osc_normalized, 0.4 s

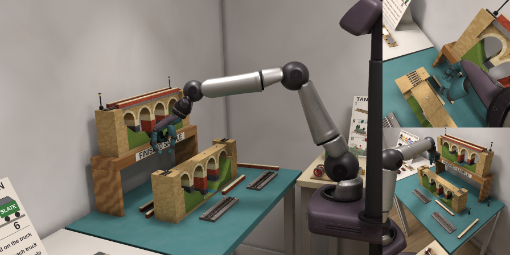R 626 231 220, -6 13 -99, 91 41 0, 19, tips 15 30 124, 23 65 125, 6 65 124, -10 40 65, -21 39 59. Camera -161 1477 643, 46 -86 -23, -88 -46 -6

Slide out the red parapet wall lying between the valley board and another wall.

[0.090, 0.002, -0.241, -0.047, -0.033, 0.440, 0.51, 0.000, -0.004, 0.000, -0.003, 0.006, 0.003, 0.000, 0.011, 0.000, 0.005, 0.000, 0.000, 0.000, 0.000, 0.000]
